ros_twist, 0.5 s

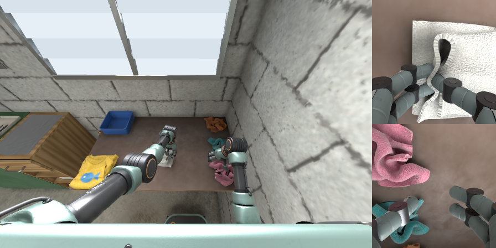R 441 -174 162, 17 17 -97, -2 98 17, 36, tips 0 -27 146, 12 26 146, -12 26 146. L 520 117 44, -18 11 -98, 18 98 7, 0, tips 0 5 141, 12 -8 145, -12 -5 144. Base. Head 0 50. Camera 131 0 858, 64 0 -77, 0 -100 0

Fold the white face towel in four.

right_twist: {linear: {x: 0.000, y: 0.000, z: 0.000}, angular: {x: 0.00, y: 0.00, z: 0.00}}
right_gripper: {position: 0.036}
right_thumb: {thumb_x: 0.000, thumb_y: 0.000, thumb_z: 0.000}
right_index: {index_x: 0.000, index_y: 0.000, index_z: 0.000}
right_middle: {middle_x: 0.000, middle_y: 0.000, middle_z: 0.000}
left_twist: {linear: {x: 0.000, y: -0.009, z: -0.015}, angular: {x: 0.00, y: 0.00, z: 0.00}}
left_gripper: {position: 0.000}
left_thumb: {thumb_x: 0.000, thumb_y: 0.000, thumb_z: 0.000}
left_index: {index_x: 0.000, index_y: 0.000, index_z: 0.000}
left_middle: {middle_x: 0.000, middle_y: 0.000, middle_z: 0.000}
cmd_vel: {linear: {x: 0.000, y: 0.000}, angular: {z: 0.000}}
head: {pan: 0.00, tilt: 0.00}
